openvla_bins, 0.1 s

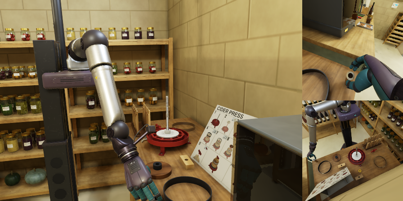R 15 298 666, 44 86 26, 19 19 -96, 37, tips 15 20 125, 24 73 125, 7 73 125, -10 40 66, -22 39 60. Base. Camera 515, -3 -98 -20

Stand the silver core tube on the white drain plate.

128 133 129 128 128 128 79 128 130 128 128 126 128 128 126 128 128 128 128 128 128 128 128 128 128
